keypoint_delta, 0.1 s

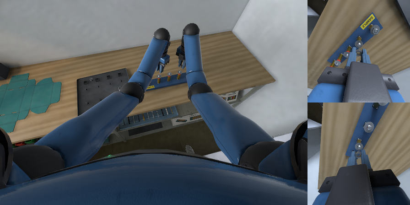R 184 599 593, 1 100 0, -76 1 65, 18. L 39 600 557, 0 100 0, -76 0 65, 18. Base. Camera 756, 0 88 47, 100 0 0

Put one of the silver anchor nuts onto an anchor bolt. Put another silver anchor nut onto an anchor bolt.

R500500500486500512513500488 L500501501513499488486499511 B500500500
